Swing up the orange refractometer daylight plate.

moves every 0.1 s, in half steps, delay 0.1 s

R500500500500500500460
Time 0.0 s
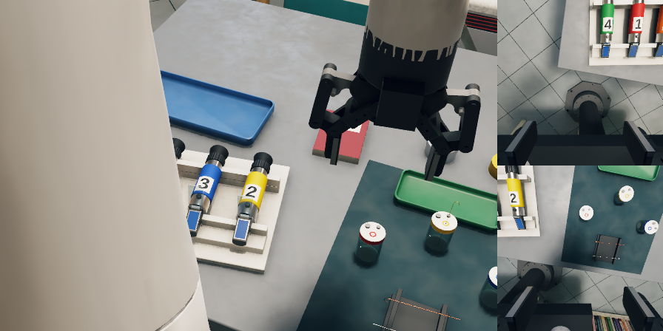C544 R532607357500600500597500477086e474512306 L412608381500600500597500476085e350510336

R484504504503500499460
R458512508505500499460
R429522514511500497500
R411528517514500496500
R400532520516498496461
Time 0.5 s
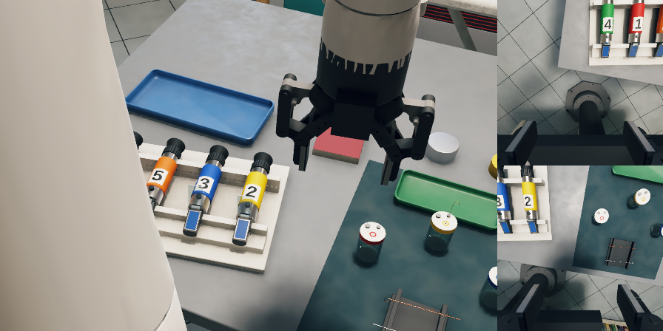C544 R518612360501600507597500476062e468509297 L412608381500600500597500476085e350510336

R399534522516498496500
R399536522516500496500
R399538522516500496500e448504462
R402540521515500497500e420520478
R401542523515498497500e396536488
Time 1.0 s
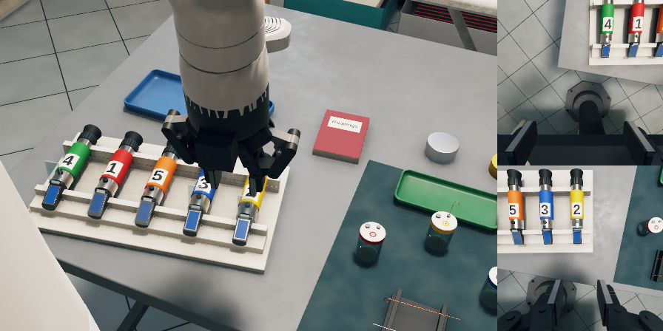C544 R491622366505597522597500477037e454510286 L412608381500600500597500476085e350510336

R405548523516498496500e400540488
R409554525516500496500
R416560525516500496500
R424568527518498497500
R445570523514498499500
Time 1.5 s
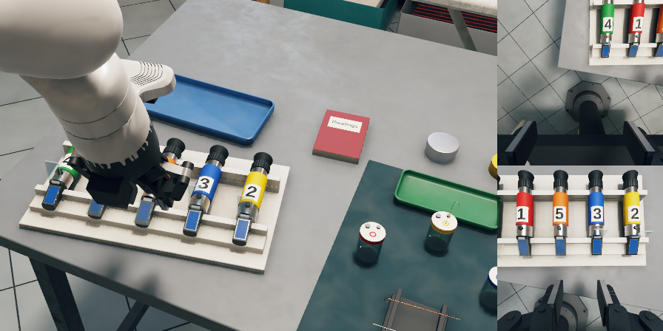C544 R467638373509593536597499477037e432520284 L412608381500600500597500476085e350510336

R472560516510500499500
R489538510507500500500
hold
hold
hold
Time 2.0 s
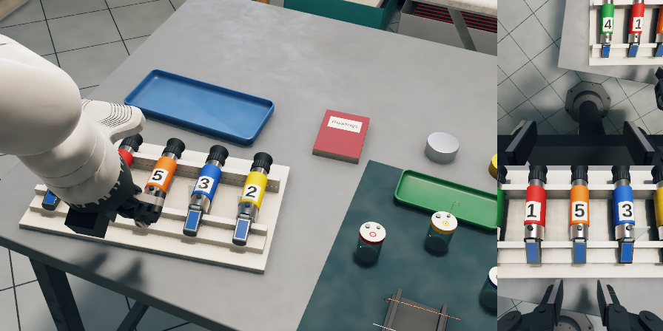C544 R463646375510591541597500477037e430523288 L412608381500600500597500476085e350510336

R502504501
R504522509
R504540516
R505544519
R503538518
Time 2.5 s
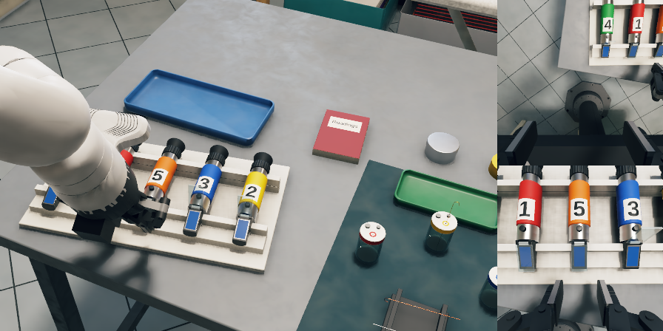C544 R463653378510591541597500477037e430525293 L412608381500600500597500476085e350510336

R504530514
R501518510
hold
hold
hold
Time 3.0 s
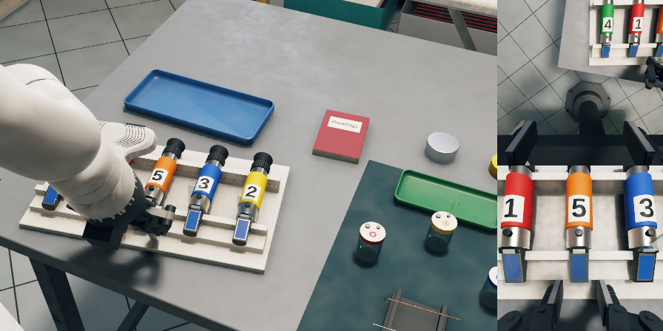C544 R464658380510591541597500477037e432527301 L412608381500600500597500476085e350510336

R500500500500500500482
hold
hold
hold
hold
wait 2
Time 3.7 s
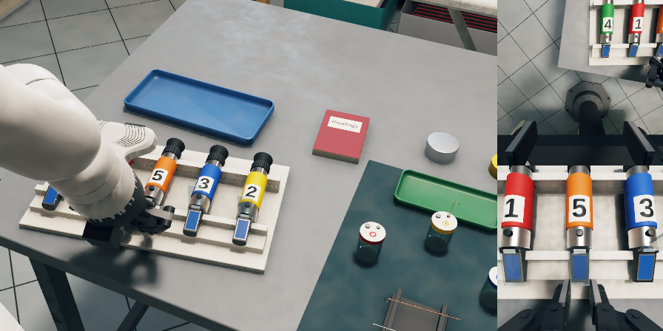C544 R464658380510591541597500478020e432527301 L412608381500600500597500476085e350510336

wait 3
R497496501492500502500
R497490501483500506500
R500488500478500506500e499510518
R502486501475500506500
R501484503474500505500
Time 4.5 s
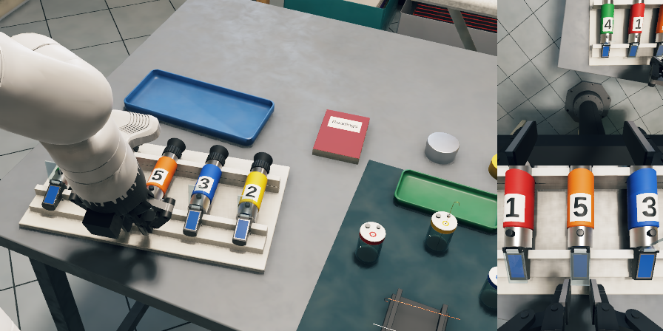C544 R463656380506596529597501478020e431529304 L412608381500600500597500476085e350510336

R502482504474500505500
R503480506471498506500
R506478510471500506500e531516558
R504480514471500506500e534522564
R506480517473500507500e526534566
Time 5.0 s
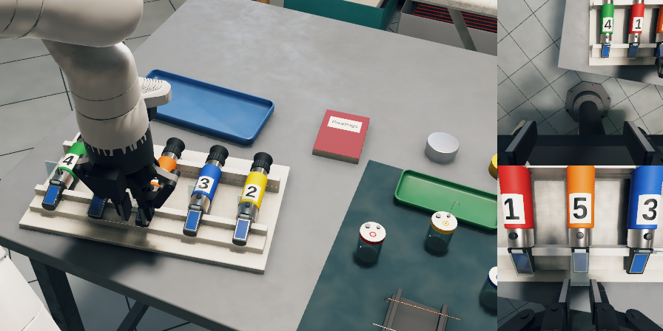C544 R464650382501600503597500478020e436534317 L412608381500600500597500476085e350510336

R507482520475500506500e520542565
R506486522480500507500
R504492521484500504500
R507494520489500503500
R505498519492500502500
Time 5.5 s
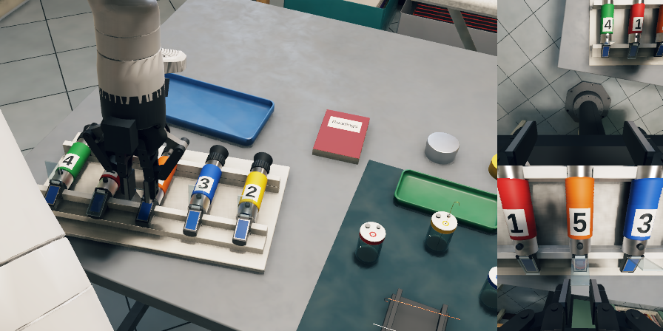C544 R465646387496599483597500478020e442543332 L412608381500600500597500476085e350510336

R506500517495500501500
R504502514
R504502509499500502500
hold
hold
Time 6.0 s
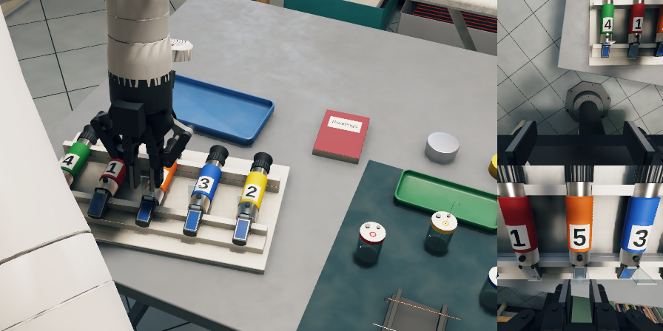C544 R466646390495598480598500478020e444546336 L412608381500600500597500476085e350510336

R499500502
hold
hold
R500500500500500500525
hold
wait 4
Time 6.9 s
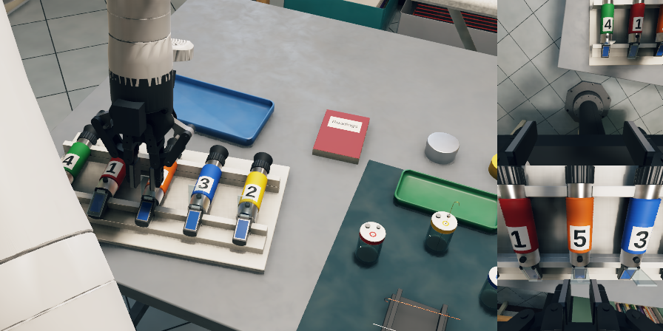C544 R466646391495598480598500478030e444546336 L412608381500600500597500476085e350510336

hold
hold
R500488500504500498500
R501464498511500497500
R497436494518500497500
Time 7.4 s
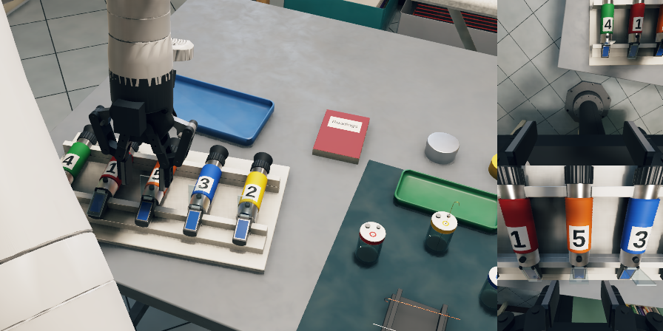C544 R466644391496598482597500478045e444543333 L412608381500600500597500476085e350510336

R496416486522500494500
R494416483522500494500
R497430482516500496500e486452429
R496456486509500496500e483480458
R497480494e489496484
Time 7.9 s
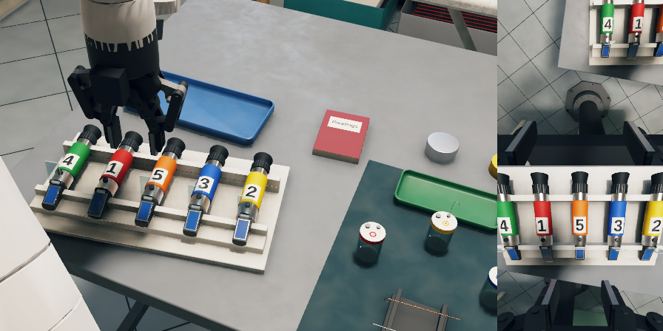C544 R466624387499600500597501478045e440529314 L412608381500600500597500476085e350510336

hold
hold
hold
hold
hold
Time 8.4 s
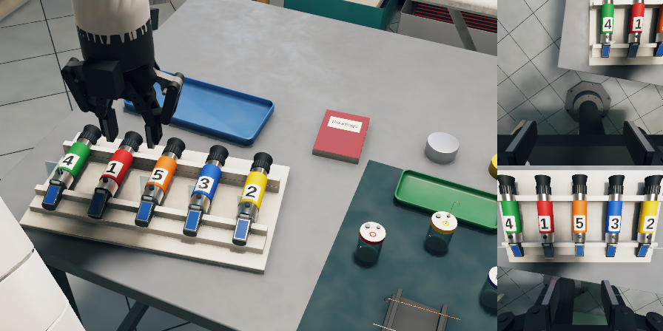C544 R465623386500600500597500478045e440529313 L412608381500600500597500476085e350510336

hold
hold
hold
hold
hold
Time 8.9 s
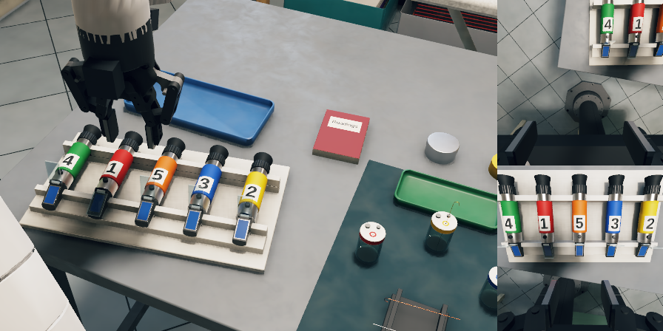C544 R465623386500600500597500478045e440529314 L412608381500600500597500476085e350510336

hold
hold
hold
hold
hold
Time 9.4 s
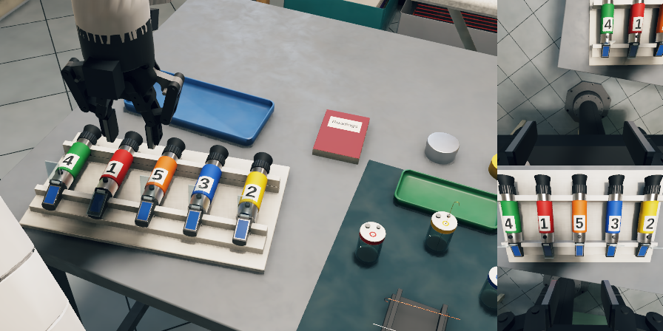C544 R465623386500600500597500478045e440529314 L412608381500600500597500476085e350510336

done
